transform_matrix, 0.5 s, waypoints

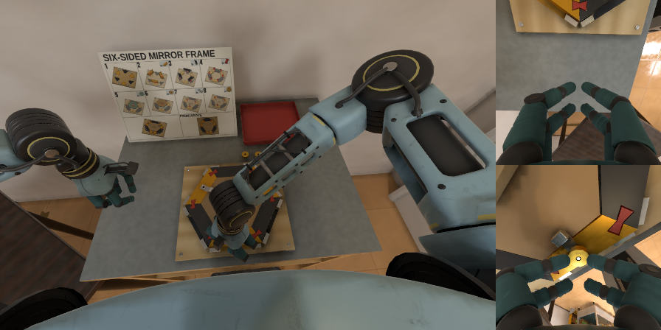R 221 35 37, -12 10 -99, -64 -77 0, 18, tips 18 -17 108, 19 18 108, -19 15 108, -19 -15 108. L 340 290 140, 0 0 -100, -100 -1 0, 7, tips 19 12 131, 19 -11 131, -19 -12 131, -19 11 131. Base. Head -5 58. Camera 121 -4 587, 53 -5 -85, -9 -100 0
right matrix: 0.761 -0.637 -0.120 0.221 -0.630 -0.771 0.096 0.035 -0.154 0.003 -0.988 0.037; gripper: 0.018; thumb: 0.018 -0.017 0.108; index: 0.019 0.018 0.108; middle: -0.019 0.015 0.108; ring: -0.019 -0.015 0.108
left matrix: 0.013 -1.000 0.002 0.340 -1.000 -0.013 -0.003 0.290 0.003 -0.002 -1.000 0.140; gripper: 0.007; thumb: 0.019 0.012 0.131; index: 0.019 -0.011 0.131; middle: -0.019 -0.012 0.131; ring: -0.019 0.011 0.131
base: 0.000 0.000 0.000
head: -0.088 1.012

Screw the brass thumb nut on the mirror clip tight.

right matrix: -0.264 -0.964 0.041 0.243 -0.952 0.267 0.150 0.041 -0.156 0.001 -0.988 0.035; gripper: 0.003; thumb: 0.018 -0.015 0.108; index: 0.019 0.014 0.107; middle: -0.019 0.014 0.107; ring: -0.019 -0.014 0.107
left matrix: 0.003 -1.000 0.004 0.341 -1.000 -0.003 0.002 0.290 -0.002 -0.004 -1.000 0.140; thumb: 0.019 0.011 0.130; index: 0.019 -0.011 0.130; ring: -0.019 0.012 0.131
head: -0.084 1.012
